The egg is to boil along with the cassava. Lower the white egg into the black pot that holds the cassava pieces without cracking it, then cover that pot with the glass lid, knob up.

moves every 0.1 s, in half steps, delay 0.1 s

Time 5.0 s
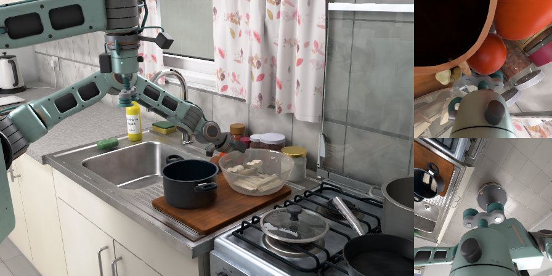C519 R458556465500600500492500400040e401518418 L532643601579559517537432564040e431564575

hold
hold
hold
hold
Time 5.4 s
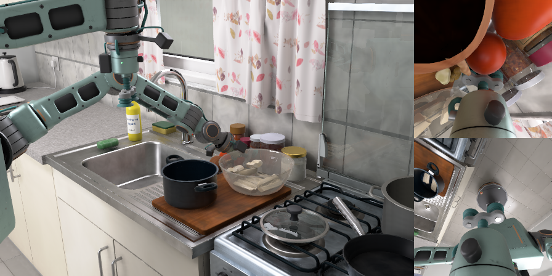C519 R457556465500600500492500400040e401518418 L532643601578560516539433564000e431564575

L500500500501498498500
hold
hold
L498498499
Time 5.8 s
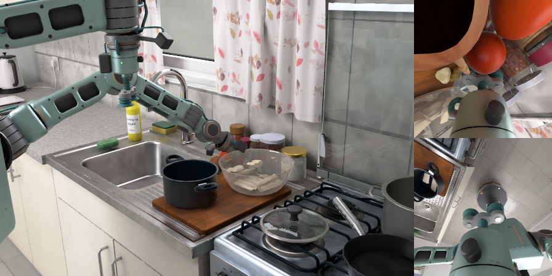C519 R458556465500600500492500400040e401518418 L532643601578561515539434564000e431564575

L498494499
L497488498
L495482496
L493476500e494478495
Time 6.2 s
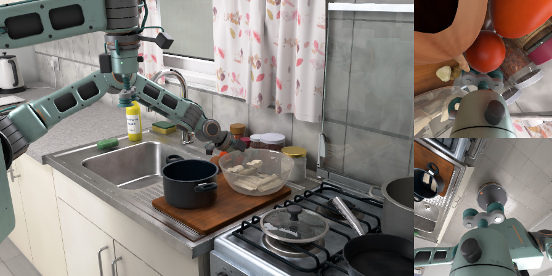C519 R458556465500600500492500400040e401518418 L531642601578561515540434564000e429562575

L490472503
L488462509502496494500
L483456515
L478448526
